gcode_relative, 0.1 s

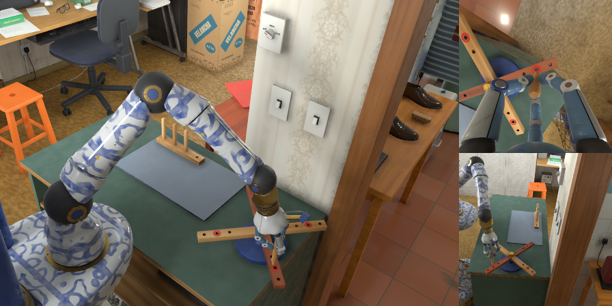R 416 -399 169, 18 -22 -96, -98 5 -19, 10, tips 0 -12 145, 11 6 146, -12 7 146. Base. Camera -348 -728 1114, 65 44 -61, 61 -79 8

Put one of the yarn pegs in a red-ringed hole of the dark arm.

G91 G1 X0.9 Y-1.1 Z-1.1 A0.0 B0.0 C0.0 S10.2
